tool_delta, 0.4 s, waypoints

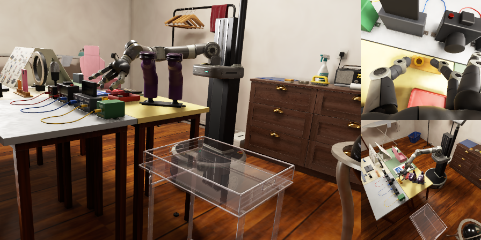R -380 199 1519, -41 71 -57, -83 -3 56, 48, tips 0 -37 176, 30 122 160, 0 34 178, -30 119 162. Base. Camera 1017, 1 23 97, 100 -6 0

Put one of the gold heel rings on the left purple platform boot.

R471495551493501507501t500500500i500504496m500500499r500506494
